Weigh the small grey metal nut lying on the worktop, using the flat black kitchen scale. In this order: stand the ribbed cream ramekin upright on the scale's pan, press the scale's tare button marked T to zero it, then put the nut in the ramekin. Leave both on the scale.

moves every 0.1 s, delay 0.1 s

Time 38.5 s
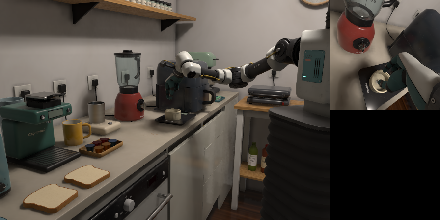C513 R504565602489599496467500595012t515528625i515566625m506543574r490540566l479539560e594541601

R496491494500495500500
hold
hold
hold
hold
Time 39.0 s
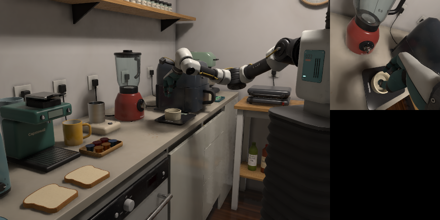C513 R503562600489599495462500592012t515528625i515566625m506543574r490540566l479539560e592542599

hold
hold
hold
hold
hold
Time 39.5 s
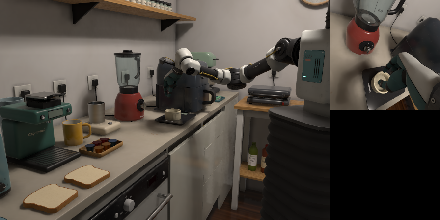C513 R503562600489599495462500592012t515528625i515566625m506543574r490540566l479539560e592542599

hold
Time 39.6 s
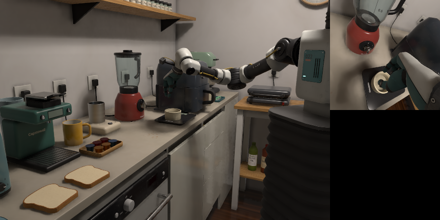C513 R503562600489599495462500592012t515528625i515566625m506543574r490540566l479539560e592542599

hold
hold
hold
hold
hold
hold
hold
hold
hold
hold
hold
hold
hold
hold
hold
hold
hold
hold
hold
hold
hold
hold
hold
hold
hold
hold
Ri501500500
hold
Ri500499500
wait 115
done
